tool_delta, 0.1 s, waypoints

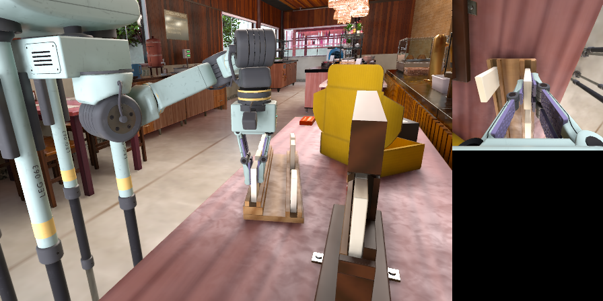R 50 230 572, 0 100 0, -98 0 21, 11. Base. Camera 1116, -1 30 95, 100 4 0

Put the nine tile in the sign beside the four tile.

R500500498501499500489 B500499500
